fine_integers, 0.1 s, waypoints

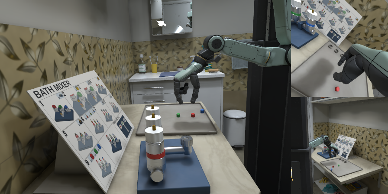R 333 -276 107, 0 1 -100, 59 -80 0, 18, tips 20 28 148, 20 78 150, 8 52 89, -13 48 79. Base. Camera 1104 140 337, -75 -62 -23, -63 78 -7
33275,-27588,10715,-29788,-9817,-95,1771,1957,2842,14824,2049,7802,14958,811,5244,8913,-1341,4847,7906,0,0,0

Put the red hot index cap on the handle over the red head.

29094,-28202,8361,-29438,-10975,0,1408,1965,3066,14873,2070,7740,14963,811,5244,9013,-1340,4844,8053,0,2,0
